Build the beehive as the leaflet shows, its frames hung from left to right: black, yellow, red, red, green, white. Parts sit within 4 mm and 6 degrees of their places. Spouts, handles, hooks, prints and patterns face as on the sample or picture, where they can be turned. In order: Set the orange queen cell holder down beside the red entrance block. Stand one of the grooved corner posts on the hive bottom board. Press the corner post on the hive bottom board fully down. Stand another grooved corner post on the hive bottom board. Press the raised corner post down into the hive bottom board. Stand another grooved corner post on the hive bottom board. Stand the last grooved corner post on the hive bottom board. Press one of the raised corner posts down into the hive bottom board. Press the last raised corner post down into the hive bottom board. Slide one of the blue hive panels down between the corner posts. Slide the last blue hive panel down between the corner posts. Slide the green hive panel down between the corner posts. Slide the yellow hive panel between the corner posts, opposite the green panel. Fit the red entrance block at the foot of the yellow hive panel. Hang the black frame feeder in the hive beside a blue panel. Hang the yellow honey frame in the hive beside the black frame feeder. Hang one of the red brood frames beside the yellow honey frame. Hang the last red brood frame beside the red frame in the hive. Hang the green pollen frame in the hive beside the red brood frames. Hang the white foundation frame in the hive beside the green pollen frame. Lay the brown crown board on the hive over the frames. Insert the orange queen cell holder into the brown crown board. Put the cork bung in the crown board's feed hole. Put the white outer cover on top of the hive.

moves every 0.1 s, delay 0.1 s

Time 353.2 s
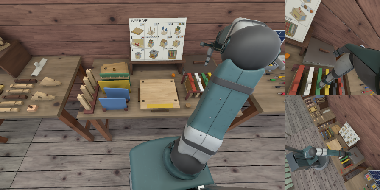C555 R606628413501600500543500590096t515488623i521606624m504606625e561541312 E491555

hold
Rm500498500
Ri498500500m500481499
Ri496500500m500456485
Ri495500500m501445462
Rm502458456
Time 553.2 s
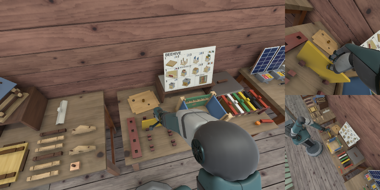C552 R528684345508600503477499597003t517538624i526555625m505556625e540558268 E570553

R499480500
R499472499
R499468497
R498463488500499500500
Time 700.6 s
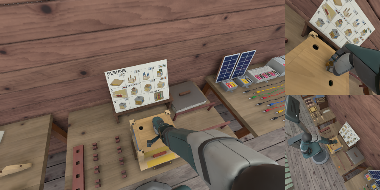C552 R522668320500600502482498598013t517532624i520563625m503557625e540541246 E570553

Rt500496500i500504500m500504500
Rt500491500i500510500m500510500
Rt499483500i500517500m500516500
Rt499488500i500510500m501516500
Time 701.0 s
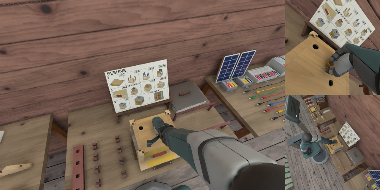C552 R522668320500600502482498598027t516525624i520570625m503564625e540541246 E570553

Rt499494500
Ri501499500
hold
hold
hold
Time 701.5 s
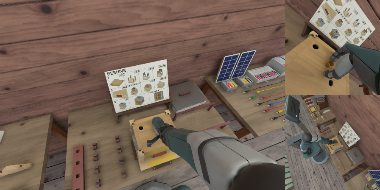C552 R522668320500600502482498598046t515516624i521577625m504577625e540541246 E570553

R500494500
R500485499
R507481499500502500500
R519485499500505500500
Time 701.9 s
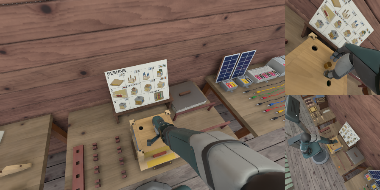C552 R523664320500600502482498598046t515516624i521577625m504577625e540539244 E570553

R534493500500508500500
R548500500500511500500
R556504500500513500500
R559506500500514500500
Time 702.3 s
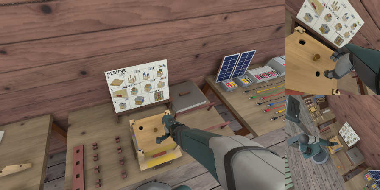C552 R538662320500600502495498600046t515516624i521577625m504577625e545537240 E570553

R560506500500514500500
R560505500500514499500
R561505499500514499500
R561506499499514499500
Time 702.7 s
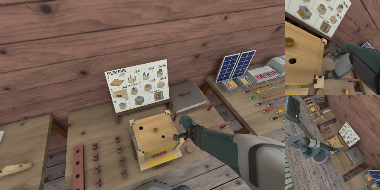C552 R561664320500600502516498599046t515516624i521577625m504577625e552538242 E570553

R561506499499513499500
R561505499500513499500
R561506499500513499500
R561506499500513500500
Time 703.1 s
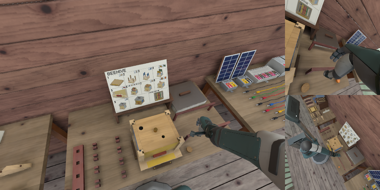C552 R585666320500600501534499594046t515516624i521577625m504577625e561541245 E570553

R561506499500512500500
R561506498500511499500
R560508498500511499500
R559511498500510500500
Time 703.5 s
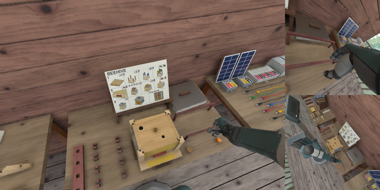C552 R609669321500600501549500587046t515516624i521577625m504577625e571545248 E570553

R555519499500509499500
R548530499500507499500
R535541498500505500500
R518549499500503500500
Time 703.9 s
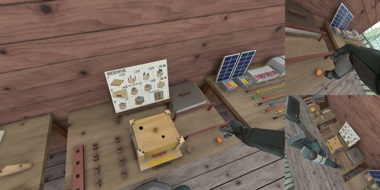C552 R629679321500600500560500580046t515516624i521577625m504577625e583554252 E570553

R507547499
R502537499
R500522499
R500509499
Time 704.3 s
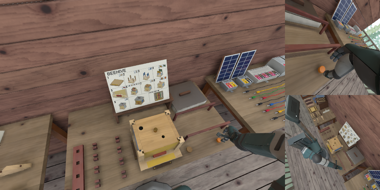C552 R632696320500600500561500579046t515516624i521577625m504577625e590566260 E570553

hold
hold
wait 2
R500508499
R500517498
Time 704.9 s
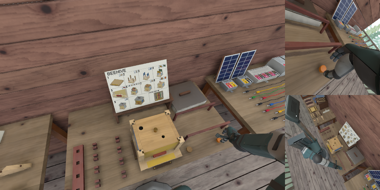C552 R632697320500600500561500579046t515516624i521577625m504577625e591568261 E570553

R501523498
R501523499
R500521499
R500516499
